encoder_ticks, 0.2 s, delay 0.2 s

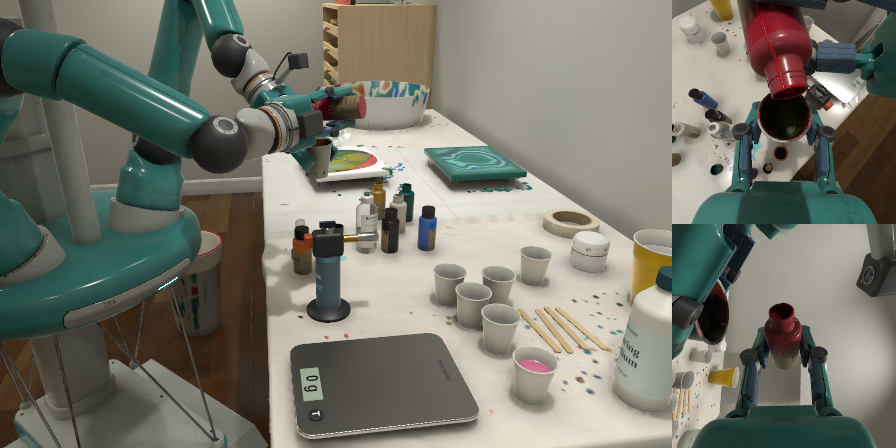R joints -22 47 80 91 58 -41, 565 193 310, 9 100 5, -12 -3 99, 34. L joints -17 3 127 -90 26 -96, 525 179 230, 79 0 -62, 0 -100 -1, 47. Torso joints 400. Camera 1044 -456 473, -55 73 -41, 80 60 -1
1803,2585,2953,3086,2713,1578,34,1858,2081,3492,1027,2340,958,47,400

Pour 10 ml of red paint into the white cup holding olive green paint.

1804,2588,2956,3097,2721,1539,32,1857,2081,3493,1027,2340,958,45,400
